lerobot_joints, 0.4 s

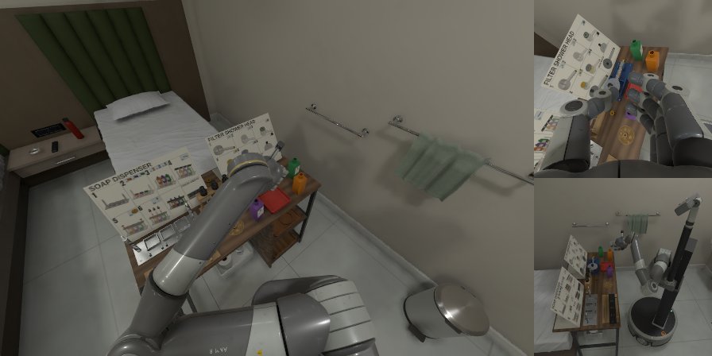R joints -97 96 -128 140 60 89 66, 496 105 349, 73 -21 -65, -56 -73 -39, 13, tips 0 -19 176, 30 17 178, 0 17 178, -30 17 178. Torso joints 761. Base. Camera 18 151 823, 67 -6 -74, -8 -100 0
{"j1.pos": -97.2, "j2.pos": 95.7, "j3.pos": -128.4, "j4.pos": 139.6, "j5.pos": 60.2, "j6.pos": 89.3, "j7.pos": 66.4, "grip.pos": 8, "thumb_x.pos": 0.0, "thumb_y.pos": -19.2, "thumb_z.pos": 176.1, "index_x.pos": 30.3, "index_y.pos": 16.8, "index_z.pos": 177.9, "middle_x.pos": 0.0, "middle_y.pos": 16.7, "middle_z.pos": 177.9, "ring_x.pos": -30.3, "ring_y.pos": 16.7, "ring_z.pos": 177.9, "t1.pos": 760.7, "forward.pos": 0.0, "left.pos": 0.0, "turn_left.pos": 0.0}

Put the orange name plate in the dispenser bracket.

{"j1.pos": -97.2, "j2.pos": 95.6, "j3.pos": -128.4, "j4.pos": 139.7, "j5.pos": 60.2, "j6.pos": 89.3, "j7.pos": 66.2, "grip.pos": 9, "thumb_x.pos": 0.0, "thumb_y.pos": -18.9, "thumb_z.pos": 176.4, "index_x.pos": 30.3, "index_y.pos": 17.2, "index_z.pos": 178.0, "middle_x.pos": 0.0, "middle_y.pos": 17.1, "middle_z.pos": 178.0, "ring_x.pos": -30.3, "ring_y.pos": 17.1, "ring_z.pos": 178.0, "t1.pos": 760.7, "forward.pos": 0.5, "left.pos": 0.0, "turn_left.pos": 4.4}
